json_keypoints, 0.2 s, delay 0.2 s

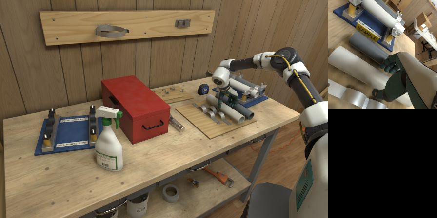R 382 -648 56, 0 0 -100, -53 -85 0, 56, tips 15 11 124, 21 83 126, 4 82 126, -12 83 121, -27 85 109. Base. Camera 267 480 666, 33 -78 -53, -89 -44 8
{"arm": {"points": [382.2, -647.8, 175.7, 402.5, -615.7, 55.7, 361.9, -680.3, 55.8], "thumb": [14.9, 11.3, 124.2], "index": [20.7, 82.8, 125.6], "middle": [4.0, 82.2, 125.5], "ring": [-12.1, 83.3, 121.5], "little": [-27.4, 84.6, 109.3]}, "base": [0.0, 0.0, 0.000]}

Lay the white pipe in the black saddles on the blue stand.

{"arm": {"points": [381.3, -648.2, 159.1, 401.8, -616.3, 39.1, 361.2, -680.7, 39.1], "thumb": [14.8, 11.2, 124.2], "index": [20.7, 82.5, 125.6], "middle": [4.1, 82.0, 125.5], "ring": [-12.1, 83.1, 121.4], "little": [-27.8, 85.3, 109.1]}}
